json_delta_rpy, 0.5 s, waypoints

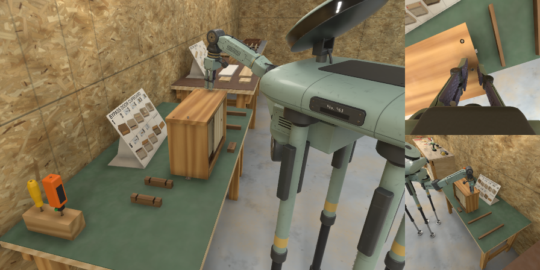R 843 -127 314, 12 5 -99, 32 -95 -1, 20. Base. Camera -295 719 731, 74 -51 -45, -58 -82 -2

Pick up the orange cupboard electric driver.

{"arm": {"position": {"x": -35.4, "y": 99.2, "z": 21.5}, "rotation": {"roll": 1.5, "pitch": -3.1, "yaw": 2.1}, "grip": 0.54}, "base": {"forward": -0.1, "left": -0.1, "turn_left": 0.0}}
